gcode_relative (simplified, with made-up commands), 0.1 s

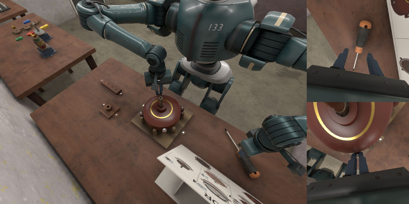R 287 -66 91, 0 0 -100, 71 -70 0, 8. L 300 363 76, -10 6 -99, 81 -58 -12, 50. Base. Camera 604 220 623, -39 -41 -82, -64 77 -8

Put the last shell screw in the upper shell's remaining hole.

T1 G91 G1 X-0.1 Y0.1 Z-1.6 A0.0 B0.0 C0.0 S0.0
